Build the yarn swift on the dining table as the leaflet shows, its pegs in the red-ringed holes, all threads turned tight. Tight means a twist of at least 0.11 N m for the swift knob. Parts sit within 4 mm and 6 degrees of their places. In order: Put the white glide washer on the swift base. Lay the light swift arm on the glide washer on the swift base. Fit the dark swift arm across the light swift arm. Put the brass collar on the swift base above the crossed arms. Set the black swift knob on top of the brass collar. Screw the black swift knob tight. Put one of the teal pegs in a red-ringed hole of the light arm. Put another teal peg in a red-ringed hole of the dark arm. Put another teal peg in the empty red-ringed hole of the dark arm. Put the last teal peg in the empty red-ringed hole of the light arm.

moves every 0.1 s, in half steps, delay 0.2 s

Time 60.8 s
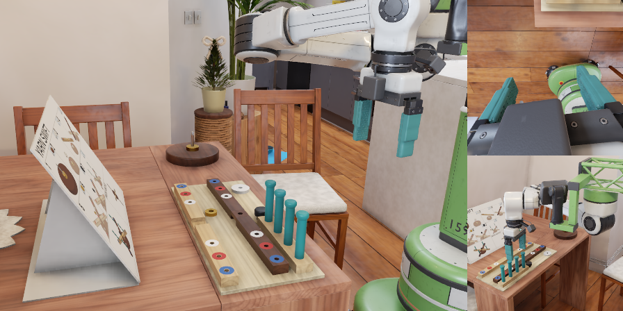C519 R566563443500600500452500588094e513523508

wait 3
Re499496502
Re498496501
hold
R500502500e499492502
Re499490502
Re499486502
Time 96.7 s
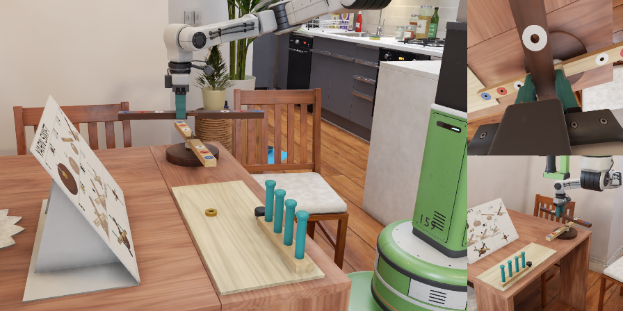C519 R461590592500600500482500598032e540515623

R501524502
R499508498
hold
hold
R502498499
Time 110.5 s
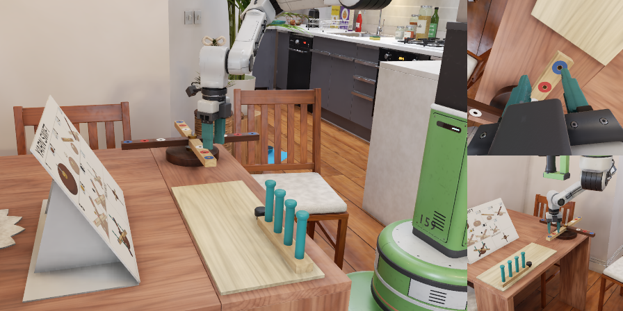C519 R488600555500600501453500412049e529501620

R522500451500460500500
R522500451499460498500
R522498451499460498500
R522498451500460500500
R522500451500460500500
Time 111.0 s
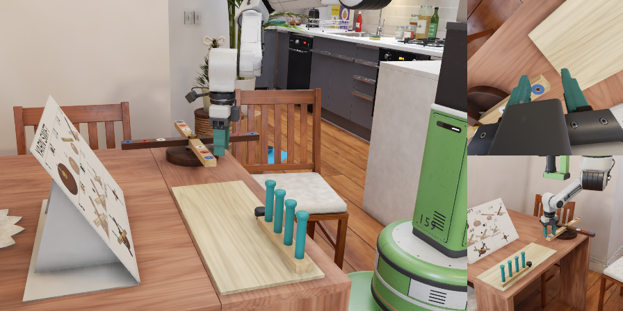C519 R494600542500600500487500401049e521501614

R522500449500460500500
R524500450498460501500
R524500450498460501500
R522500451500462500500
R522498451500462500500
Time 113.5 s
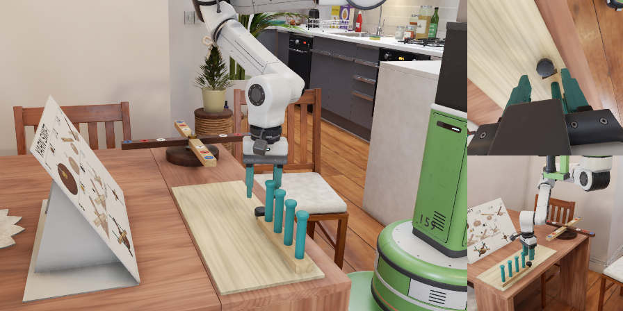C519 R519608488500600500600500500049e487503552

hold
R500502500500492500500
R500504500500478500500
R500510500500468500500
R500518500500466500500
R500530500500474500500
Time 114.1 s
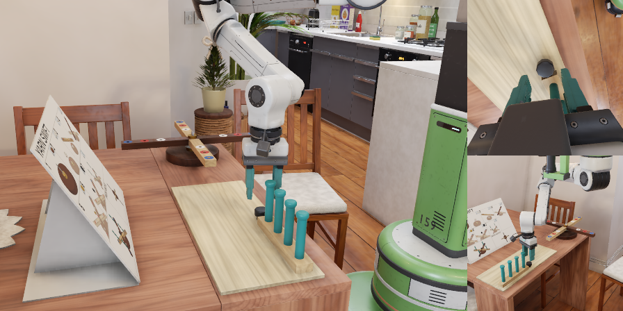C519 R519608488500600500599500510049e486502551

R500544500
R501548502500496500500
R502538499
R502524499
hold
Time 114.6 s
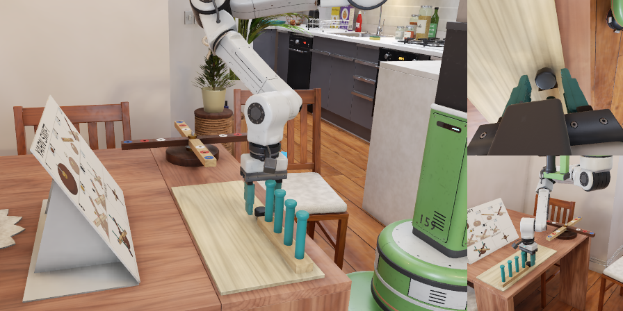C519 R519618488500600500597500526049e487507548

hold
hold
R500500500500500500475
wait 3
R500498500
hold
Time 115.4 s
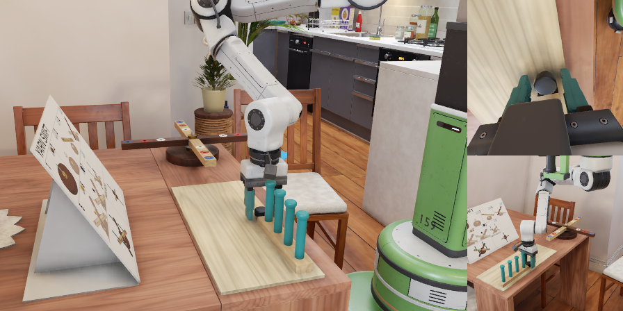C519 R519620488500600500597500526049e487509547

hold
hold
hold
hold
R501478502500508500500
R499454504500516500500
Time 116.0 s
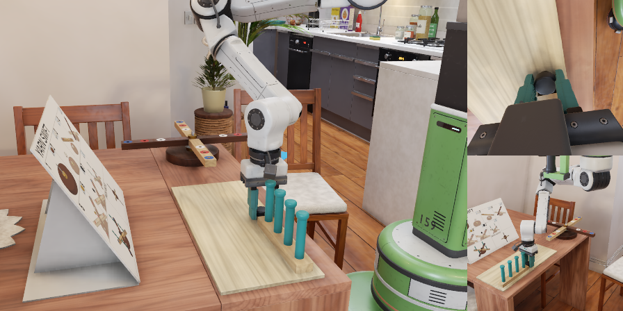C519 R519620488500600500597500526033e487509547

R491436521500526500500
R481434540500532500500
R470448566500534500500
R462468584500536500500e522466610
R457482596500536500500e540496630
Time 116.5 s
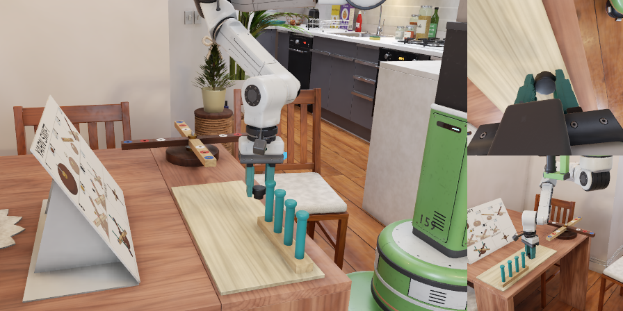C519 R516607493500600500600500506033e487501555

R455488598500534500500e548492628
R455490598500532500500e549478607
R456488600502532499500e549466593
R456488600502534499500e550460582
R455488598500534500500e552458571
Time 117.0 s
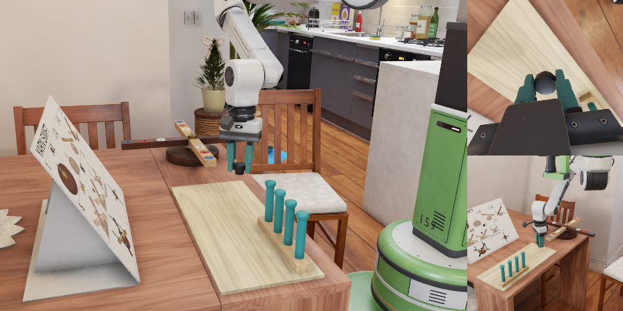C519 R505603518500600500597500475033e496495585

R453488599500534500500e561472577
R454488601500532500500e570488579
R456490600500532500500e564486564
R455488598501534502500
R455488598502534501500
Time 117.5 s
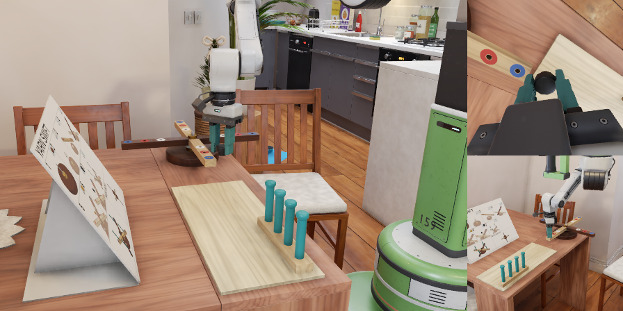C519 R493600545500600500585500447033e512487606

R455488598502534499500
R455488598500532500500
R455486598500532500500e543490530
R455486598500534500500e546508533
R457490598500534500500e533506522
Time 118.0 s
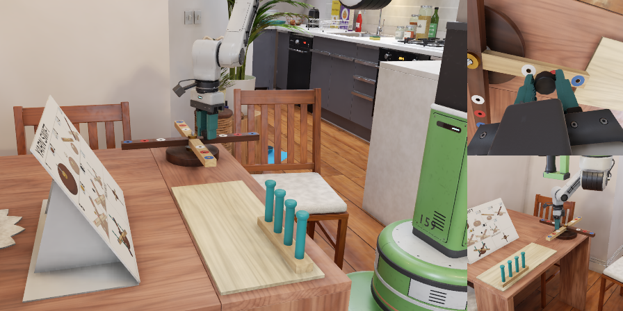C519 R481597571500600500565500424033e524480615

R457490596500532500500
R459492589502530501500
R471506563502526501500
R484520533500520500500e506530507
R495518512500510500500e506530507
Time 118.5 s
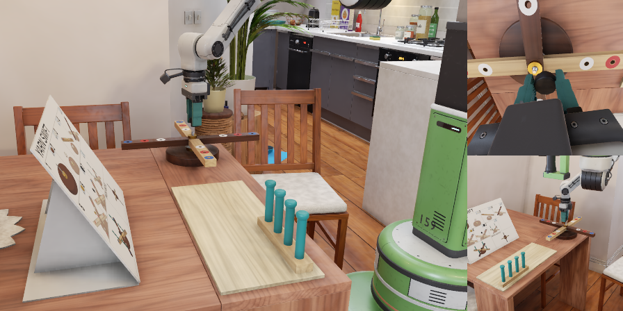C519 R471595595500600500540500409033e531480621

R499506504
hold
hold
hold
R500502500500488500500
R500504500500478500500
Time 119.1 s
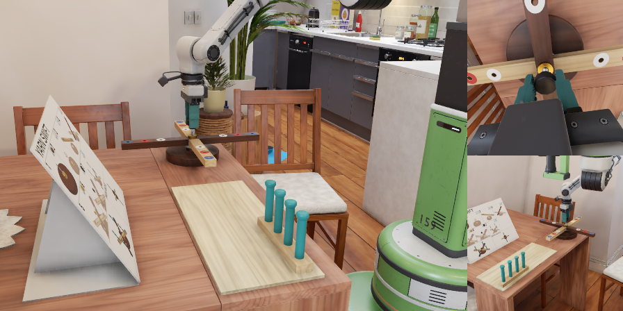C519 R469598598500600500534500406033e532485622

R500510500500478500500
R500514500500484500500
R502518499
R502518499500496500500
hold
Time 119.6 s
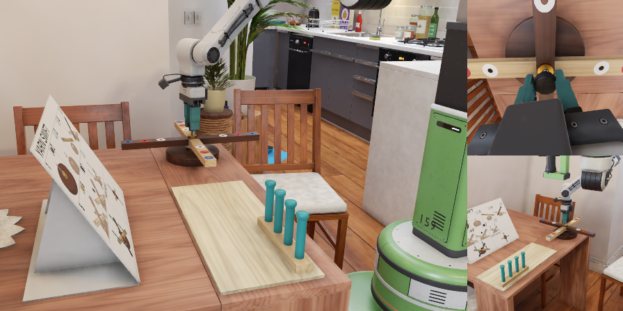C519 R469600598500600500547500412033e532487622

hold
R500502500500544500500e500502500
R500502500500588500500
R500502500500610500500e522542515
R500502500500610500500
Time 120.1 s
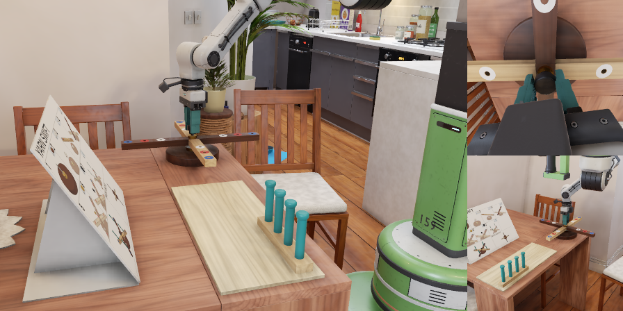C519 R469602598500600500539500408033e532488622

R500502500500610500500
R500502500500612500500
R500502500500612500500e509520504
R500502500500612500500
R500502500500610500500
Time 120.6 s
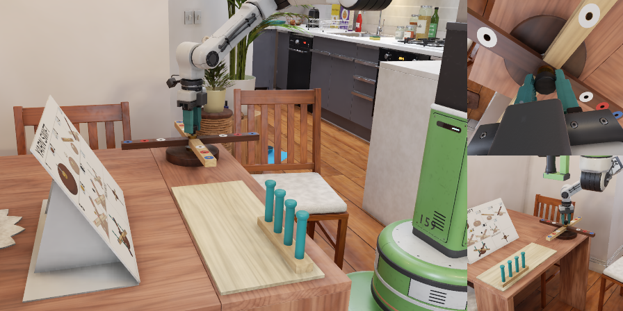C519 R469602598500600500446500416033e537496624

R500502500500610500500e511524503
R500502500500610500500
R500502500500610500500
R500502500500610500500e513524503
R500502500500610500500
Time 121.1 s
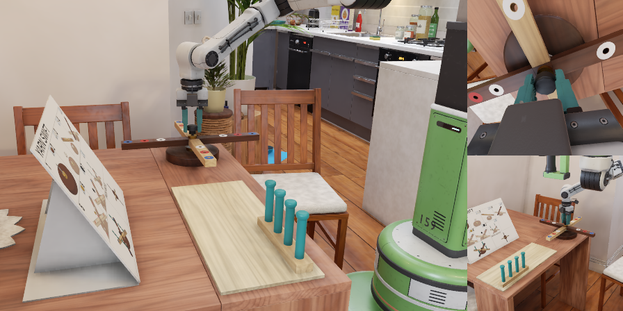C519 R469602598500600500400500499033e540502625

R500502500500610500500
R500502500500612500500e513528501
R500502500500612500500
R500502500500610500500
R500502500500610500500e510530497
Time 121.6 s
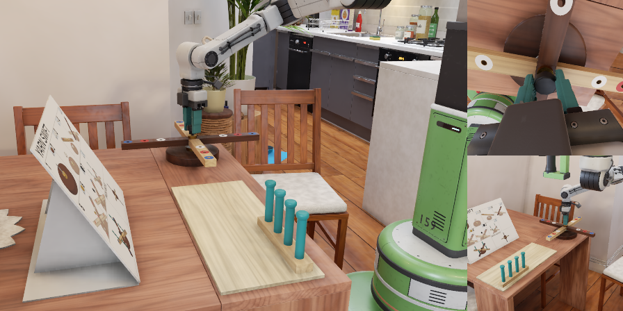C519 R469602598500600500444500583033e543508626

R500502500500610500500
R500502500500610500500
R500502500500610500500e513534495
R500502500500610500500
R500502500500610500500
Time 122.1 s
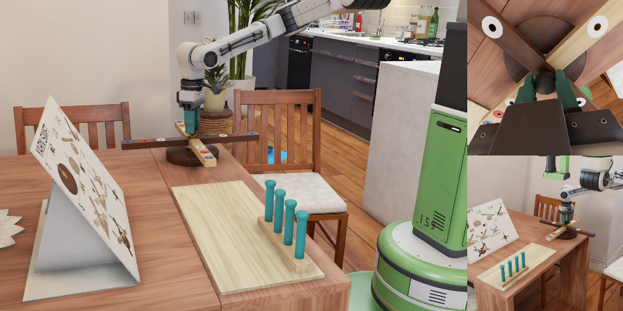C519 R469602598500600500538500592033e547517625

R500502500500610500500e510538491
R500502500500610500500
R500502500500610500500e512538489
R500502500500612500500
R500502500500612500500e510542483
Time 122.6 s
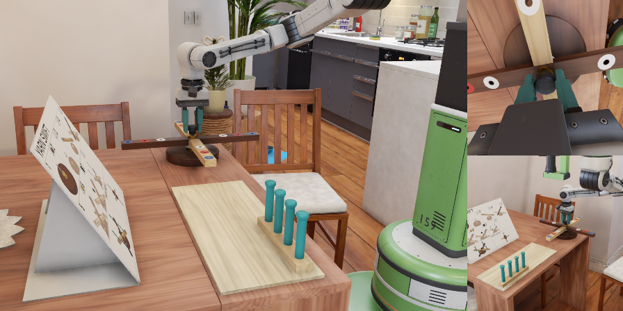C519 R469602598500600500598500520033e550526623

R500502500500606500500
R500502500500582500500
R500502500500558500500e504522491
R498502501500546500500e505538480
R498500499500542500500e510592442
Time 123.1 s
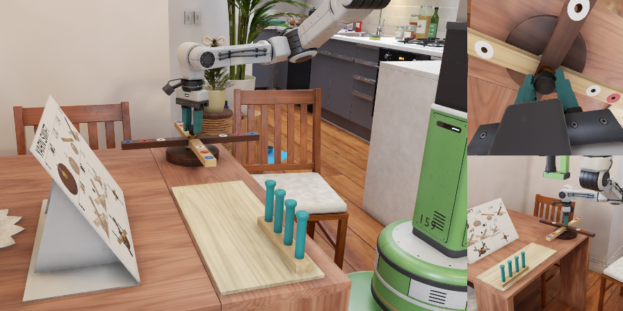C519 R469602598500600500575500434033e552536619

R498500499500542500500e508626405
R500502500500530500500e504594420
hold
hold
R500502500500500500511
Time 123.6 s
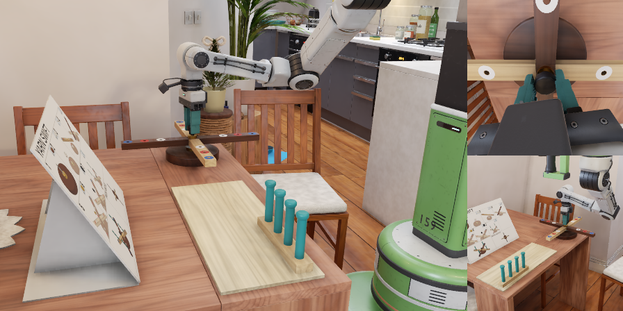C519 R469602598501600501547500412033e554556605

hold
hold
hold
R500498500500496500500
R500498500500462500500
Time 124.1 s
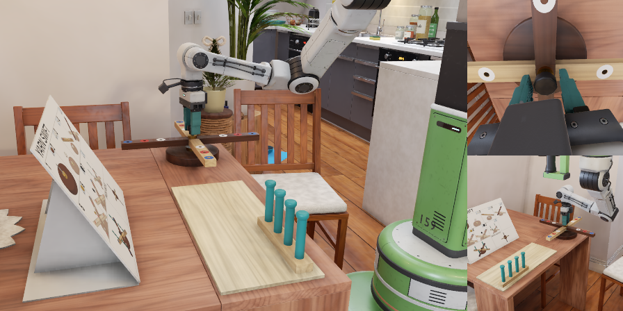C519 R469602598501600500546500411044e554557604

R500500500500418500500e503470528
R501500502498392501500
R501498502498384501500e502454541
R500498500500384500500
R500498500500384500500e497450536
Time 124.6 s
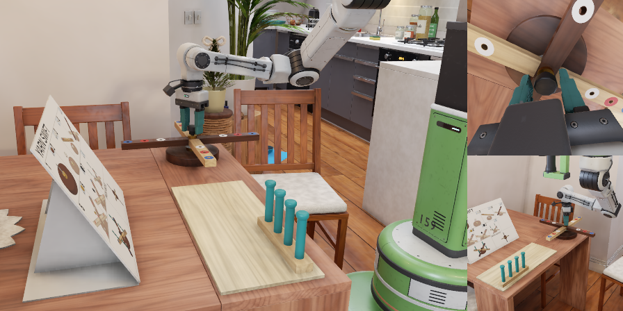C519 R469603598500600500588500452044e554552609

R499500498500384500500
R500498500500384500500e494450531
R501500498500384500500
R500498500500384500500
R500500500498384499500e491454521
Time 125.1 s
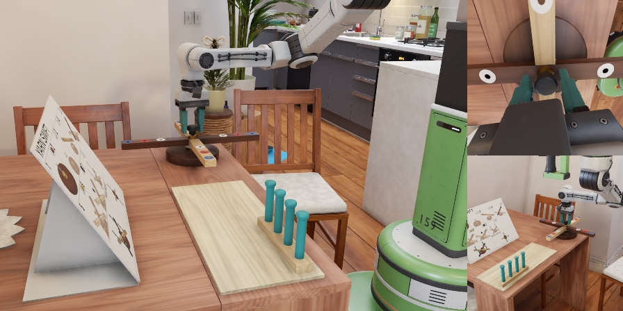C519 R469602598500600501585500552044e553539617

R500500500499384498500
R501498502500384500500e488454518
R500498500500384500500
R500498500500384500500
R501500498500384500500e486458510
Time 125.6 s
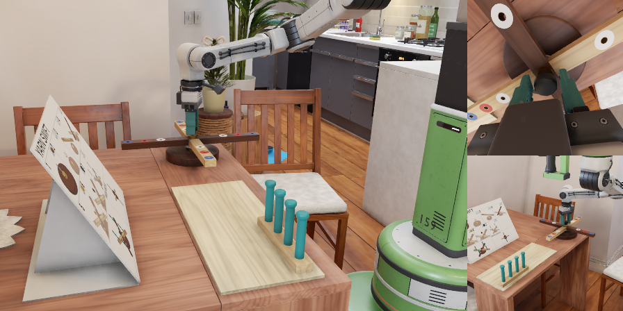C519 R469602598500600500498500600044e550528623

R502500499500384500500
R500498500500384500500
R500498500500384500500
R500498500500384500500e485462504
R500500500500384500500
